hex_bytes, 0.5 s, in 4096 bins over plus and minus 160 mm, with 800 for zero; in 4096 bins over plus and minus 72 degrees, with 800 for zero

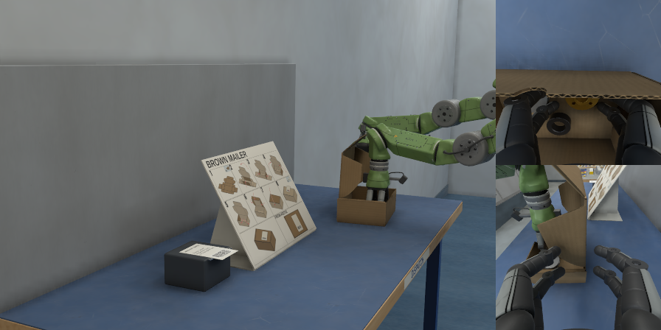R 391 365 2129, -32 47 -82, -93 0 36, 50, tips 19 -34 147, 18 32 147, -18 32 147, -18 -30 146. L 422 492 1942, 0 100 1, -37 1 -93, 63, tips 18 40 147, 18 -39 147, -18 -39 146, -18 39 146. Base. Camera 1350, 0 17 99, 100 0 0

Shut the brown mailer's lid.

6C273668A8347DE80BA168008008008008008008008008008008008007EC7D75C88008008004F88008AF7F58007227ED80074D8008008D6806800800800
